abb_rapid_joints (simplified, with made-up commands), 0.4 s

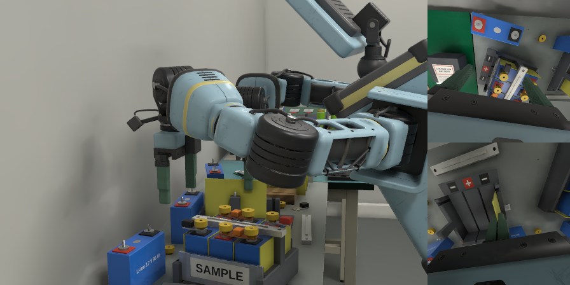R joints 130 0 -90 94 -83 89 -97, 417 84 137, 0 0 -100, -18 98 0, 1. L joints 132 72 -83 108 99 -105 38, 457 403 204, 0 0 -100, 0 -100 0, 110. Torso joints 329. Base. Camera -34 1432 511, 37 -91 -18, -93 -37 -2
T_ROB_R: MoveAbsJ [129.7,0.4,-90.0,94.3,-82.8,89.4,-96.5], v10, fine, tool0;
T_ROB_R: g_MoveTo 0.7;
T_ROB_L: MoveAbsJ [132.4,72.2,-82.7,108.3,98.5,-104.9,37.5], v10, fine, tool0;
T_ROB_L: g_MoveTo 110.0;
Set_torso [329.2];
Set_base [0.0,0.0,0.0];

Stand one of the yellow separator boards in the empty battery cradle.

T_ROB_R: MoveAbsJ [126.3,0.2,-93.0,94.2,-86.5,86.6,-96.6], v100, fine, tool0;
T_ROB_R: g_MoveTo 0.0;
Set_base [-0.1,-0.2,0.0];
